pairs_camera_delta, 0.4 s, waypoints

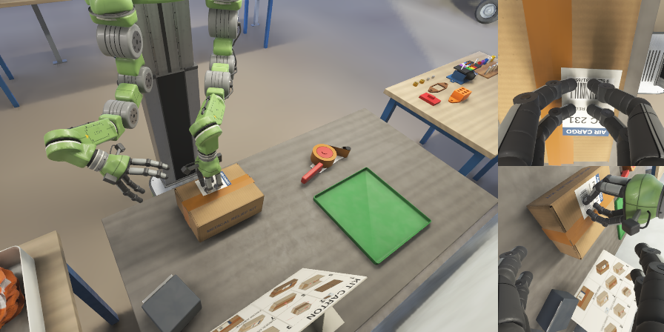R -301 55 861, 72 43 54, 69 -53 -50, 126, tips 18 -74 146, 18 74 147, -18 74 147, -18 -74 146. L -142 67 999, -6 68 73, -53 -65 55, 12, tips 19 15 146, 18 -13 146, -18 -14 146, -18 16 147. Base. Camera 910, 7 -68 -73

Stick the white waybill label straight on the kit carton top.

R: position x=+1 y=+5 z=-1 rotation rx=+0.2 ry=+0.0 rz=+0.0 thumb thumb_x=+0 thumb_y=+0 thumb_z=+0 index index_x=+0 index_y=-1 index_z=-1 middle middle_x=+0 middle_y=+0 middle_z=+0 ring ring_x=+0 ring_y=+0 ring_z=+0 | L: position x=+23 y=-30 z=-5 rotation rx=-2.1 ry=-0.6 rz=+0.5 grip=+47 thumb thumb_x=+0 thumb_y=+23 thumb_z=+0 index index_x=+0 index_y=-31 index_z=+0 middle middle_x=+0 middle_y=-28 middle_z=+0 ring ring_x=+0 ring_y=+21 ring_z=+0 | base forward=+0 left=+0 turn_left=+0.0
